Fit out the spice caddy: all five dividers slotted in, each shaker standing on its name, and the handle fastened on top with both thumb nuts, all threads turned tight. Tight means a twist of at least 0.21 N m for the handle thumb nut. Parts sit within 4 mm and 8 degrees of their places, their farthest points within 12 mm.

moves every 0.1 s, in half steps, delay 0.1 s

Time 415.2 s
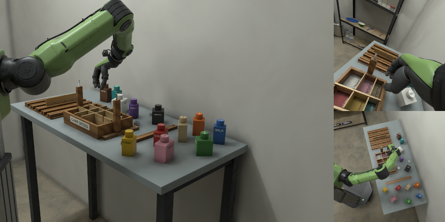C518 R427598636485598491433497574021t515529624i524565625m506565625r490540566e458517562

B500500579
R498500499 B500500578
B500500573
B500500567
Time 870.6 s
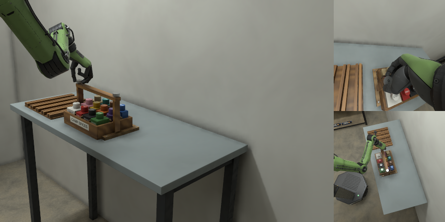C518 R410591631482598510597516518024t515525625i523564625m506563624r490541562e406557551

R494500503499414474500t500497500m500505501
R492500507490414469500t500497500m500505501
R490500506485414466500t500500499i500502500r500500501
R488500505484416463500i500502500r500500502
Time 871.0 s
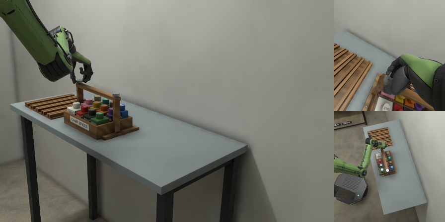C518 R409591632498600501572501569032t515522625i523568625m506569625r490541562e410557543

R487502502485416459500r500500503
R491500499490434466500t500501500
R496500500495464481500
Rr500500501
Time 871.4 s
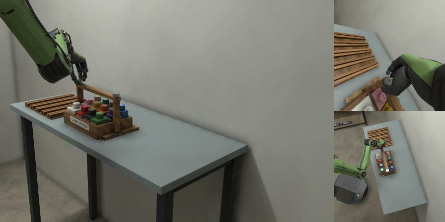C518 R409591632524597497528496596032t515523624i523570625m506570625r490541565e411558540

hold
R498502499
Ri500493500m501495500
Ri500491500
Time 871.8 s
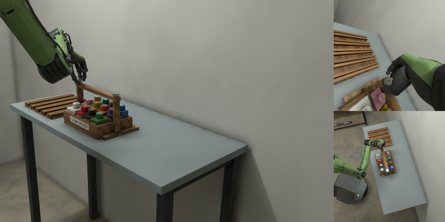C518 R408591632525597497526496597032t515523624i523570625m506570625r490540566e411558539

R500502500500502500500i500496500
R500502500499504502500i500496500m500495500
R500500500501504503500t500502500i500499500m500499500
R500500500501504503500t501507499i500497499m499498499r500500499
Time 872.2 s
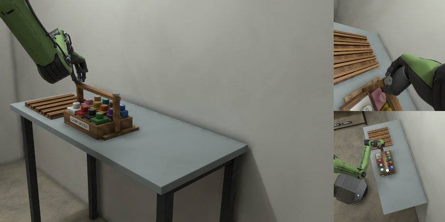C518 R408592632524597497528497596025t515523624i524563625m507563625r490540566e411558539

R503498499503520511500t500505500i500498500m500499500r500499500
R505498499508552526500t500502500i500499500
R510498499515576539500t501507499i499496499m500495499r500500499
R511500497516584540500t501512497i499493498m499492497r500500497
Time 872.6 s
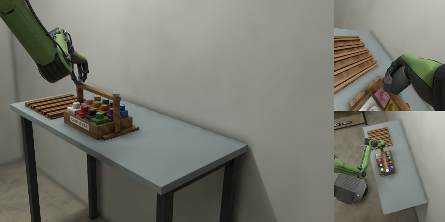C518 R409592632511599497550497587022t515526624i524562625m507564626r490540566e411558541

R510500494514584536500t501514496i499493497m499491496
R507500495511586532500t501515496i499492498m499491497r500500497
R506500494504586528500m500491497r500500497
R503500495498584524500
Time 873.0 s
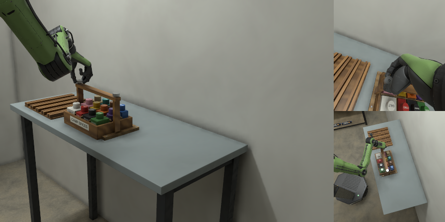C518 R409592632487599508590509543020t514527624i524559625m506563625r490540562e409557544

R501502494493564517500t502508498i499498499m499494498r500500499
Rt502501500i500502500m499498499r500500502
R496502491499488497500t502499500i501504500m499499499
R496502491504450489500t502498500i501505501m499500499
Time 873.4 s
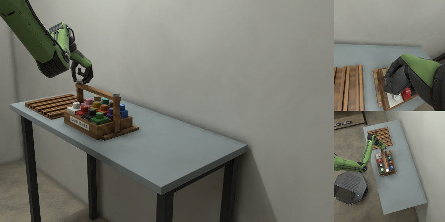C518 R410591633481598512598517510023t513525624i523558624m508566626r490540562e406556552

R494502494502424480500t501497499i500505500m499501499
R493500500496414475500i500504500m499502499
R490500506492412470500t500498500m499502500
R489500507488414465500t500501500i500501500
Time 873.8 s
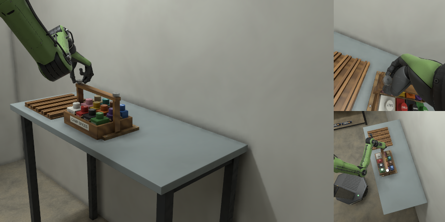C518 R410591631492600504582504558029t515522624i524564625m507568625r490540563e410557544

R488500505485414461500t500509501i500497501m500496501r500500503
R489500503485416459500t500512500m500495500
R491502499489436468500t500505500i500496500m500495500
Ri500499499m500499499
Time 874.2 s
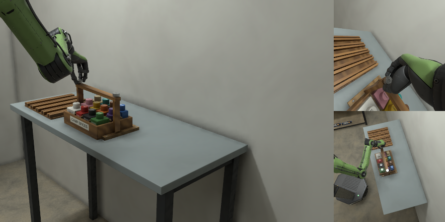C518 R409591632519598497535496594022t516526625i524563626m506564626r490540565e411558540

R502502501502512508500t499508498i499496499m500497499r500500499
R506502501507552527500t500514496i499494498m500495497r500500497
R509500501513576538500t501517495i499493498m500493497
R510500499516584540500r500500497
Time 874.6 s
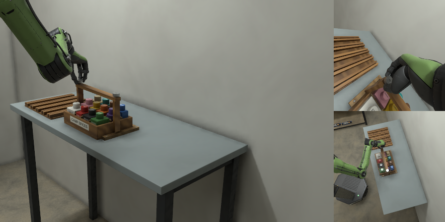C518 R409592632511599497550498587020t515528624i524561625m506563625r490540564e411558540

R509500496516586537500t503514496m500494498r500500497
R509500496511586532500t503511498i499495499m500495499
R506500497504586528500r500501497
R505502496498584524500t502512497m499496500r500501497
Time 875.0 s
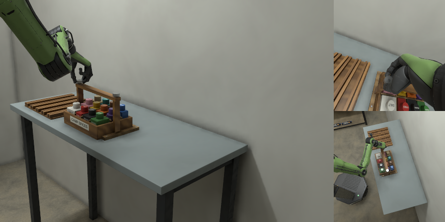C518 R409592632487599508590509543020t515527625i524561625m507562624r490540561e409557544

R502502497493564517500t501507498i499498499m500498500r500500499
R499502497496530507500t500501500i500501500m500501500r500499502
R498502499501486498500t500499500i500502500m500502500
R497502498507448488500t500498499i500503500m500504500
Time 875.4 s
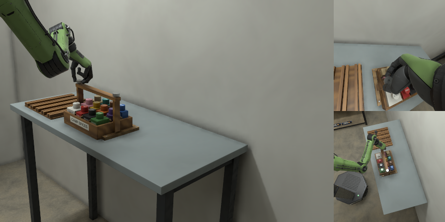C518 R410591632481598511598518509022t516525625i524561625m507562623r490540560e406556552

R495500501505424480500t499497499i500504500m500505501
R494500503499414474500t499497499i500507500m500507501r500500501
R492500507490412469500t499498500i500506500m500507502r500500503
R490500506486414464500t499500500m500503501r500500504
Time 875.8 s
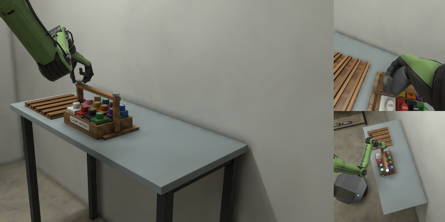C518 R409592631492600504581504558031t515522624i524567625m506568624r490540561e410557544

R488500505485416461500t500508500i500496500m500492501r500500504
R487502502485416459500t500511500i500496500m500490500
R491502499489436468500t500505500i500495500m500495500
Rt500499500i500495500m500499500
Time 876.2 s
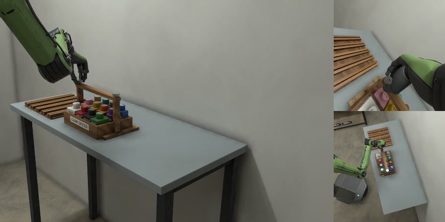C518 R408592632519598496535497594024t516526625i524565625m506564626r490540566e411558540

R502500504503512506500
R506500501510552527500t500508498i499499499m500496498
R507500500513576538500t501515497i499499499m500494498r500500497
R508498498516584540500t501511498m500497499
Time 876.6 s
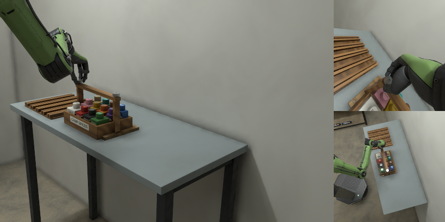C518 R409592632511599497550497587022t514526624i524563625m507563625r490540566e411558540

R506498497516586537500t502510498i500497499m499496499
R508500498513586533500t502511497i500496499m499495498r500500497
R505500499504586528500t503513497i499495499m499494498
R504500498496586523500t503515496m500492497r500500497
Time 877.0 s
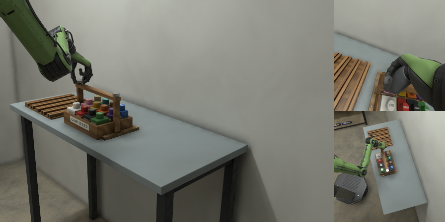C518 R409592632487599508590508544022t514526624i524562624m506564625r490540562e410557544

R503502495493566517500t502507499i500499500m500495499r500500499
Rt500499500i501502500m499497499r500500502
R498504492499488497500t500498500i501504500m499498499
R497504494503448488500t500497500i500505500m499500499
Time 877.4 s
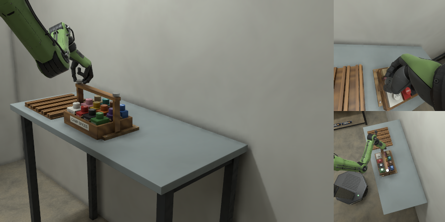C518 R410591632481598512598518510024t514525625i524561624m508567626r490540561e406556552

R494502494502424480500t500496499i500505500m499502499
R494500499497414473500t499497500i500504501
R491500504492414470500t500499500m499503500
R490502508486414464500t500501500i500503500r500500502
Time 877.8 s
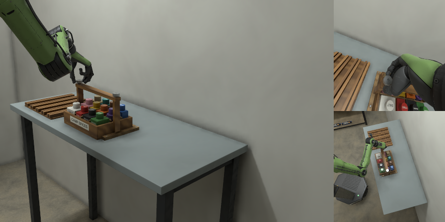C518 R410591631492600504582504558031t514521624i524567625m507569625r490540563e410557544

R490502506484414460500t501502500i500502500m500501500r500500503
R487500502485414459500i500502500
R489500498490434466500
R494502499494466483500
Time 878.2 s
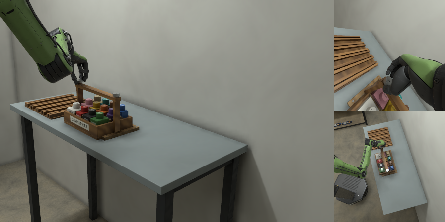C518 R409592632520598497535496594032t514523624i524569625m506570625r490540565e411558540

R497502501499490495500i500501500
hold
R500500500r500500501
Rt500506500i500492500m500495500
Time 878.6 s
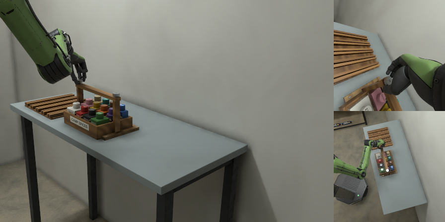C518 R408592632524597497526496597032t515523624i524570625m506570625r490540565e411558539

Ri500490500
R500498500500502500500i500496500m500495500
Rt500499500i500496500m500495500
R501500503501504503500t500502499i500499500m500498500
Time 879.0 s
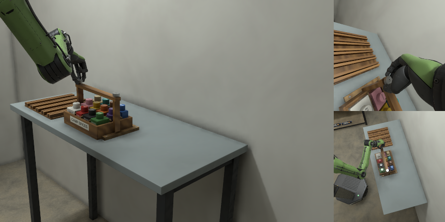C518 R408592632524597497527496596024t515526625i524564625m506565625r490540566e411558539

R501500503501504503500t501508498i499496499m500498499r500500499
R503500499503522511500t502515496i499496498m500498498r500500497
R505498499510552527500t501511498i499498499m500499499
R509498501515576539500t502510498i499497499m500498499r500500497
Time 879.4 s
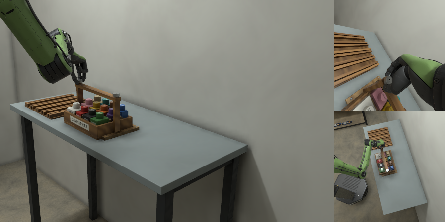C518 R409592632518598496537497593021t514527624i524563625m506564625r490540565e411558540

R510498499516584540500t502511498i499495499m500497499r500500497
R508498498514584536500t502513497i499494499m500496499
R506498497511584532500t503514496i499493498r500500497
R506500497504586528500t503516496m499495499r500501497
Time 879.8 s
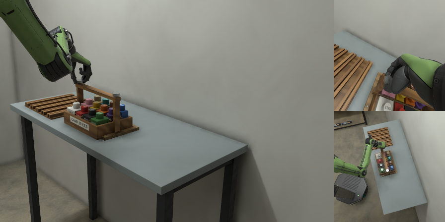C518 R409592631491600505582505557021t514527624i523562625m507563624r490540561e410557543

R505500499498586524500i499493498m499494498
R502500497493566517500t502509498i500497499m499495498r500500499
Rt501501500i500502501m500497499r500499502
R500502493499488497500t500499500i500505501m499498499
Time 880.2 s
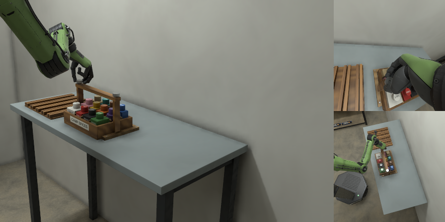C518 R410591632481598512598518510022t513526625i523559624m507568626r490541559e406557551

R497502494505448487500t500498500i500506501m499500499
R493500496505424480500t500498499i500506500m499502499
R493500500497414473500t500498499i500507500m500504500r500500502
R490500506490414469500t501499499r500500503
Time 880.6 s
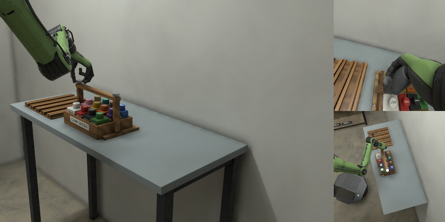C518 R410591631487599508589508544029t513523625i523566625m507568625r490540561e409557546

R489502507485414466500t501500500r500500504
R488502505485414461500t502506500i501495500m500496500r500500504
R490500501485414459500t501511500i501495500m500490500
R491500499490436466500t501505500i500495500m500495500
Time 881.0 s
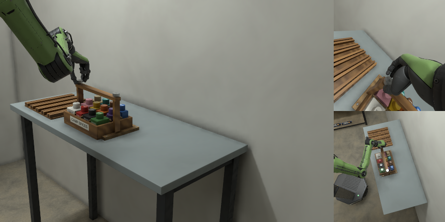C518 R409592632512599497548497588029t515524624i524568625m507568625r490540565e411557541

Rt499499500i500495500m500495500
R502502501502514508500t499504499i500498500m499500500
R506500501507552527500t499511498i499496499m499496499r500501498
R510500499513576538500t501516496i499496498m499495498r500500497
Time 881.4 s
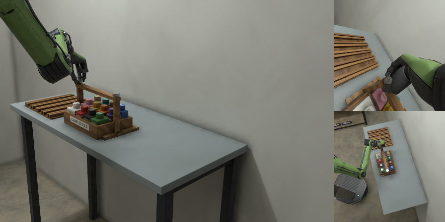C518 R409592632518598497537496593022t516526625i524563625m506564625r490540566e411558540

R508498498516584540500t501513497
R509500496516586537500t503514496r500500497
R508500498513586533500m500494497r500500497
R506500497504586528500i499496499
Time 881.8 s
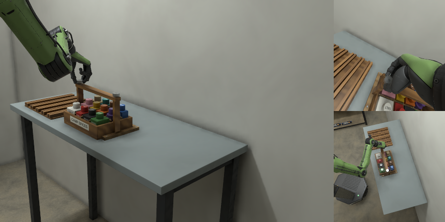C518 R409592632491599505582505556020t515528624i523562625m506563625r490540562e410557543

R504500498496584523500t502515496m500493497r500501497
R502502497493564517500t501508498i500498499m499495498r500500499
Rt501500500i501501500m499497500r500500501
R500502493499488497500t501499500i501504501m499498500
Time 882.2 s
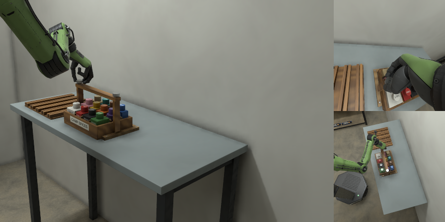C518 R410591633481598512598518510022t514527624i523560624m507568626r490540560e406557551

R498502492504450489500t501498500i500505501m499500500
R496502495503424479500t500497499i500506500m499502499
R493500500497414473500t499497500i500504500
R490500506490412469500
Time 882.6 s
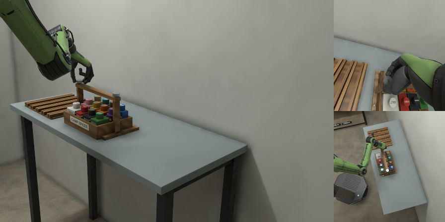C518 R410591631488599507589508545029t516523624i523565624m506568625r490540561e409557546

R490500506485414466500t499500500i500502500m500501500r500500502
R488502505485414461500t499507500i500498501m500496500r500500505
R489502503486416460500
R491500499490436466500t500503500m500495500
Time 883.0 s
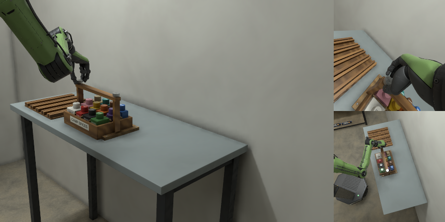C518 R409592632512599497548497588028t515524625i524567625m506568625r490540564e411557541

Rt500500499i500495500m500495500
R502500501502512508500m500496500
R506502501509552528500t500506499i500498500m500500499r500500499
R507500500513576538500t501512498i499497499m500499499r500500497
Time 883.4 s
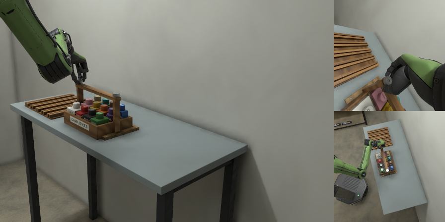C518 R409591632518598497537496593024t515524624i524562626m506563625r490540566e411558540

R506498497516584540500t502515497i499497498m500498498
R506498497516586537500t503515497i499496498m500496499r500500497
R508500498513586533500t503515497i499494498m500495498r500500497
R507500500504586528500t503515496i499492498m500494498
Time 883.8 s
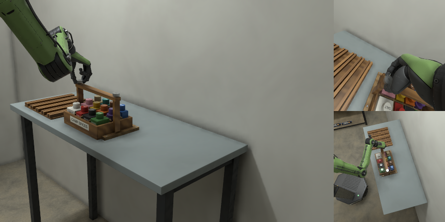C518 R409592631491600505582505557021t513527624i523563625m506564624r490540563e410557543

R505500499496586523500i499494498r500500497
R502500497493566517500t502509498i500498499m499495498r500500499
R500502496t501501500i500502501m499498500r500500501
R500502493499488497500t500498500i500504501m499498499r500500502
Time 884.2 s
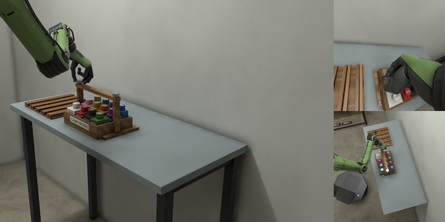C518 R409591632481598512598518510022t512527624i523560624m508568626r490540560e406557551

R497502494505448487500t501497500i500506501m499500499
R495502497505424480500t500497500i500506500m499502499
R493500500497414473500t500497500
R493500505490414469500t500498500i500503500r500500501
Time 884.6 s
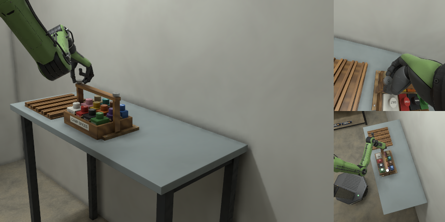C518 R410591631487599508589508544029t513523625i523566625m507568625r490540562e409557546

R492500507486414464500t501500499i500502500r500500502
R488500505485414461500i501502500r500500503
R487500502485414459500t501501500r500500503
R489502498488434465500t501501500
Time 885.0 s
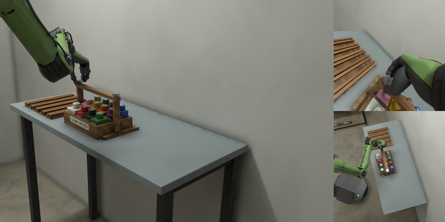C518 R409591632512599497548497588032t514522624i524569625m507570625r490540564e411557541

R494502499494466483500i500501500
hold
hold
R500500500500500500500
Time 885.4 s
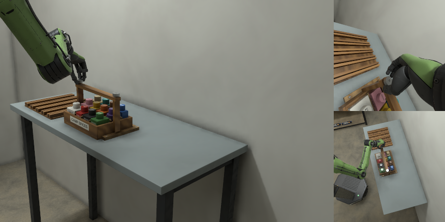C518 R408592632524597497526496596032t515523624i524570625m507570625r490540566e411558539

R500500500
hold
R500500500t500508500i500492500m500496500
Rt500510500i500490500
R501500498500502500500t500503500i500496500
Rt500498500i500496500m500496501
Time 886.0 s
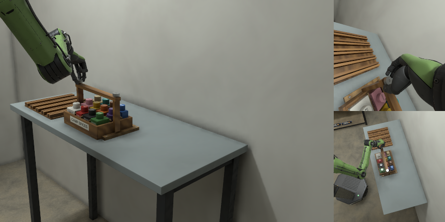C518 R408592632524597497526496596025t515526625i524564625m507567625r490540566e411558539

R502500501501504503500i499500500m500496501
R501500503501504503500m500495500
R504500500503522511500t501506499i499498499m499499499
R505498499510552527500t501513498i500495499m499498498r500500498
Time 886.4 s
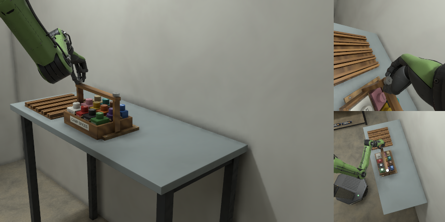C518 R409592632523597497528496596024t514524625i523563626m507563626r490540566e411558539

R508498498515576539500t501512498i500496499r500500497
R508498498516584540500t502511498i500495499m500497499
R508500498514584536500t503512497i499494498m500496498r500500497
R508500498511584532500t503513496m500495498r500500497
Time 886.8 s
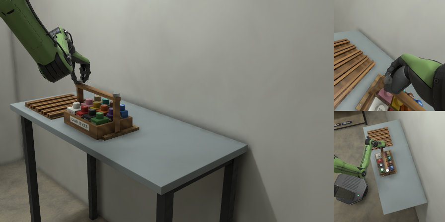C518 R409592631500600500568500573021t513527625i524562625m506563625r490540563e411557542

R506500497504586528500t503515496i498493497
R505498499498586524500t504516496m500493498r500501497
R502500497493564517500t503509498i500497499m499495498r500500499
Rt502501500i501502501m499497499r500500501
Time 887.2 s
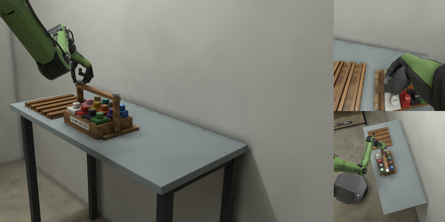C518 R410592632483598511596514522023t512525625i523560624m507566625r490541560e407557549

R499502495499488497500t502500500i501504501m499498499
R497502494504450489500t501499500i500505501m499500499
R495500497505424480500t500498499i500505500m499502499r500500501
R493500500499414474500t499497499i500504500m499503500
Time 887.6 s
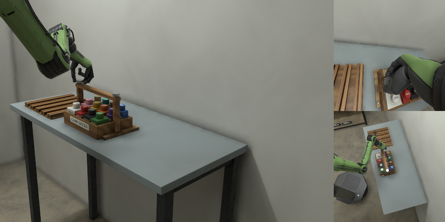C518 R410592632483598510596514524027t514523625i524563625m507567625r490541561e407557549

R492500507490414469500t500499500i500505500r500500502
R489500507485414466500t501500500r500500503
R488500505485414461500t502511500i500496500m500496500r500500505
R488500500485416459500t502507500i500496500
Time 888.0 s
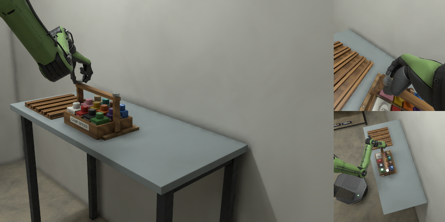C518 R409592632501600499567500575033t513522624i524569625m506569625r490540563e411557542

R491500499490436466500t501506500i500496500m500496500r500500502
Rt500499499i500496500m500496500
R501502503502514508500i500496500m500496500
R506502501509552528500m500496500
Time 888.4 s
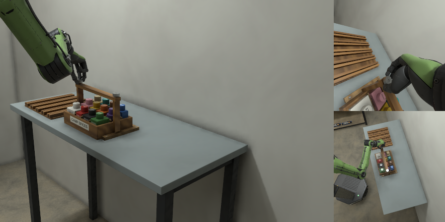C518 R409591632524597497528496596024t515526625i524564625m506565625r490540566e411558539

R508500498513576538500t500509499i499500500m500500499r500500499
R509498496516584540500t502516497i499498499m500498499r500500497
R507498495516586537500t503520496i499496498m500496498
R508500498511586532500t504517496i499494498r500500497
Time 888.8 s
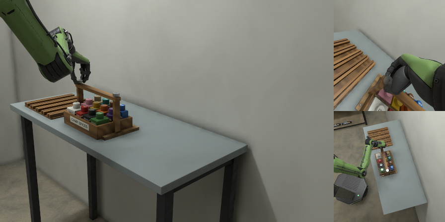C518 R409592632500600500568500573022t514526624i523563625m506563625r490540565e411557542

R507500500504586528500t503516496i499492498m499493498r500500497
R507500500496584523500t504517495m499492497
R504500498493566517500t503509498i500497499m499495498r500500499
Rt501501499i500503500m500498499r500500502
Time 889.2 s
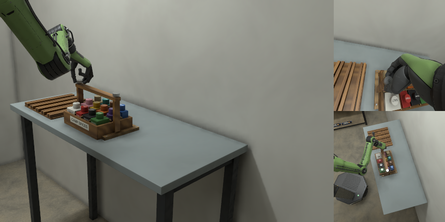C518 R410591632483598511596514523022t512526625i523560625m507566626r490541561e407557549

R500502493501492498500t501499500i500506501m499499499
R500502493504456489500t501498500i500507501m499500499
R496502495503436483500t500498500i500506501m499502500
R496500500500430479500t499498500m500503500
